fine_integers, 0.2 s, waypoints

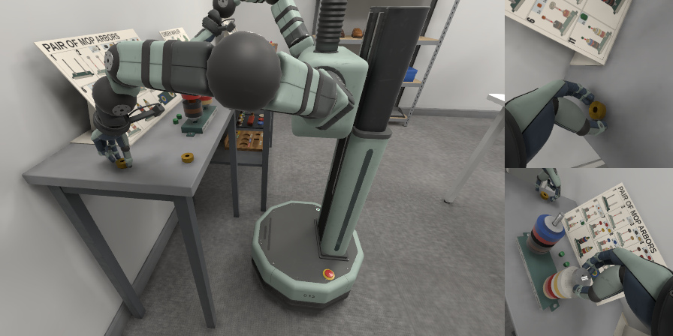R 445 -55 983, 0 0 -100, 90 43 0, 30, tips 13 18 104, 20 61 105, 5 61 105, -8 36 47. L 555 304 840, -1 1 -100, -91 42 1, 44, tips 12 -10 105, 20 -67 105, 5 -67 105, -8 -34 55. Base. Camera 177 740 1150, 9 -81 -57, -99 -11 0
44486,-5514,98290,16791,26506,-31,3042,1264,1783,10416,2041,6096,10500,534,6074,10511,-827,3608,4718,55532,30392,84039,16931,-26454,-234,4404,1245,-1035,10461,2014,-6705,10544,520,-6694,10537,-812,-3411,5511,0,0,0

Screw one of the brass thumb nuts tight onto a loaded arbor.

44497,-5528,96936,16783,26500,-28,1582,1328,2716,10230,1908,5724,10436,532,5593,10392,-823,3535,4779,55534,30369,83541,16934,-26460,-227,2510,1245,-2135,10461,2014,-5605,10544,520,-5594,10537,-814,-3422,5443,2,3,2
